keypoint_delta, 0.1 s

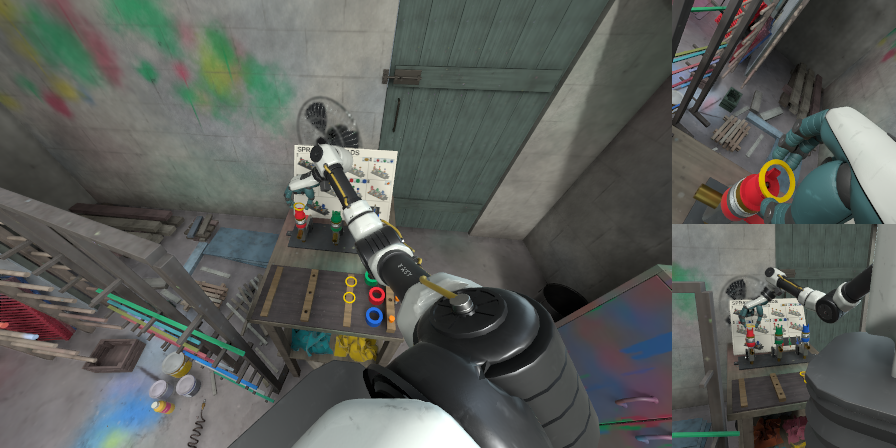R -128 531 612, -15 99 2, -98 -15 12, 34, tips 15 22 124, 24 72 125, 6 71 125, -10 41 61, -22 40 55. Base. Head -40 45. Camera 1538, 0 71 70, 100 0 0

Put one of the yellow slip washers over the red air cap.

R499501500487498502515503499t501504499i500497500m500497499r500500500l500500500 B500500500
